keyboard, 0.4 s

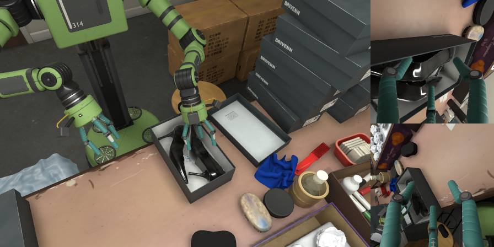R -215 601 380, 50 77 -41, -85 32 -43, 70. L 60 719 461, 24 83 -50, 81 -46 -37, 86. Camera 1594, 0 80 60, 100 0 0

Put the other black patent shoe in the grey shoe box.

L> a14 r78 w29 z9
